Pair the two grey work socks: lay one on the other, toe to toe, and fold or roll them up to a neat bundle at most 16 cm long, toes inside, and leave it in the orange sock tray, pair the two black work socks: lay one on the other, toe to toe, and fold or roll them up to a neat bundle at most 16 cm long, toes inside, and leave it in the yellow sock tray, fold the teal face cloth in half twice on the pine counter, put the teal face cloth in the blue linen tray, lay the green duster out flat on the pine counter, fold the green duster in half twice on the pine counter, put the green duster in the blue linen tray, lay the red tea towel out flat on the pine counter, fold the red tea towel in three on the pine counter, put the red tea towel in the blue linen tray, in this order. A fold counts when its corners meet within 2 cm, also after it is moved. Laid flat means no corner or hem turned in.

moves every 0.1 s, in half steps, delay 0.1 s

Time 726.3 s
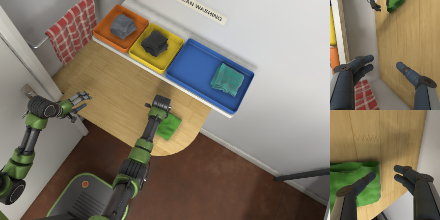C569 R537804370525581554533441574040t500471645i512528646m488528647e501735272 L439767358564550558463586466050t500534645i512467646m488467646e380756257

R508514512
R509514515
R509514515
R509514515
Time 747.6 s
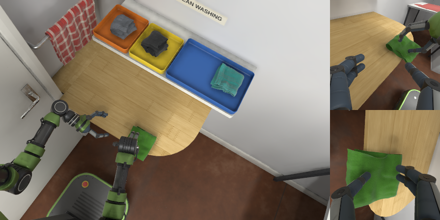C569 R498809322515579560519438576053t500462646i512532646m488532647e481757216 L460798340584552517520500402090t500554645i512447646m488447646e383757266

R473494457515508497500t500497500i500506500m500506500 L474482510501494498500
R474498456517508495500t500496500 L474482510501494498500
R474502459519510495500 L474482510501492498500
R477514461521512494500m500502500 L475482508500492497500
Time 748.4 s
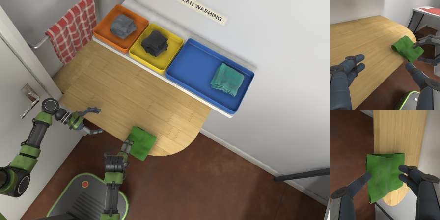C569 R491811312526566571522424562060t500461645i512538646m488538647e481755197 L453793343584550522526500403090t500554645i512447646m488447646e383756263

R502546504
R507540511
R507528516
R511514522
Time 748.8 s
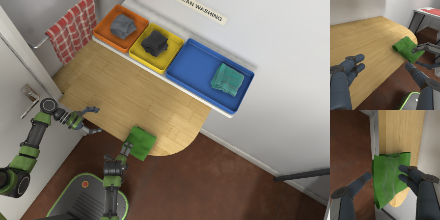C569 R492818312529562573522421558060t500461645i512538646m488538647e481755196 L452792343583550524527500404090t500554645i512447646m488447646e383756263

R513506529
R516502531
R518500532
R517498529
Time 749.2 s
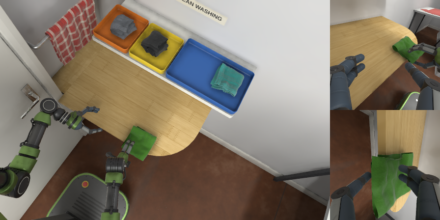C569 R493820316529562573522421558060t500461645i512538646m488538647e481755200 L452792343583550524527500404090t500554645i512447646m488447646e383756263

R514498521
R509498515
hold
hold
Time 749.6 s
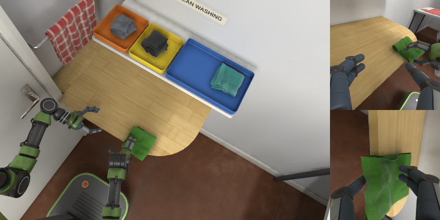C569 R496820320529562573522421558060t500461645i512538646m488538647e480756205 L452792343583550524527500404090t500554645i512447646m488447646e383756263

hold
R498496496
R494494492
R490490487
R486488479
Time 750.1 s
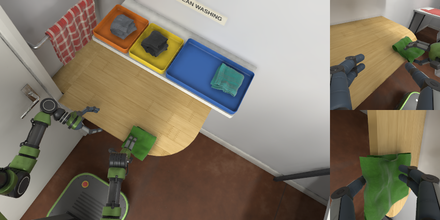C569 R496820320529562573522421558060t500461645i512538646m488538647e480756205 L452792343583550524527500404090t500554645i512447646m488447646e383756263

R485488475
R481490469
R478494467
R475498464
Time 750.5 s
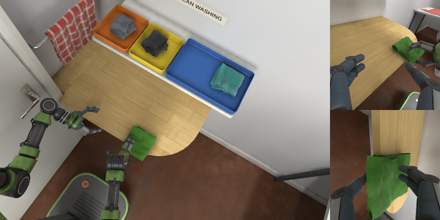C569 R493818316529562573522421558060t500461645i512538646m488538647e481755200 L452792343583550524527500404090t500554645i512447646m488447646e383756263

R477500465
R480502471
R486510479
R490518487
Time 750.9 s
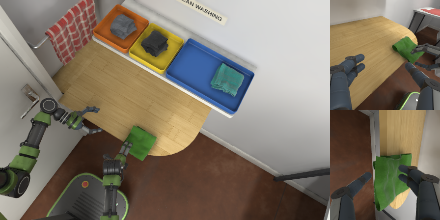C569 R490818311529562573522421558060t500461645i512538646m488538647e482755196 L452792343583550524527500404090t500554645i512447646m488447646e383756263

R495522491
R497520495
R500516497
R500512497
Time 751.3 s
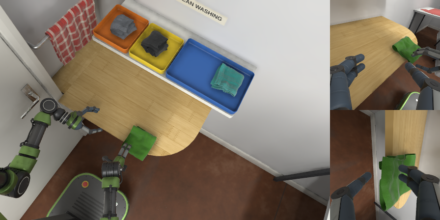C569 R489821310529562573522421558060t500461645i512538646m488538647e482754195 L452792343583550524527500404090t500554645i512447646m488447646e383756263

R501512498
R500512500
R500512500
R502512501
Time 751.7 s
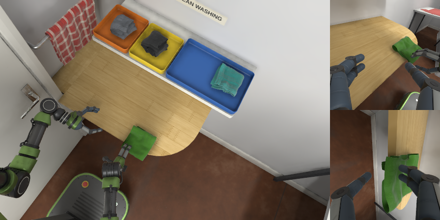C569 R489823310529562573522421558060t500461645i512538646m488538647e482755196 L452792343583550524527500404090t500554645i512447646m488447646e383756263

R504508501
R507506503
R509502505
R511502506
